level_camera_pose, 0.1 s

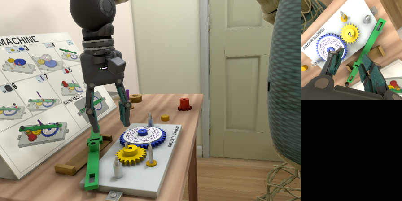R -107 184 490, 1 100 0, -95 1 -32, 54. Camera 268, -2 29 96, 100 8 0
R473546372501600500405501468054

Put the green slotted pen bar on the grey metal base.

R466547370500600500403500477043
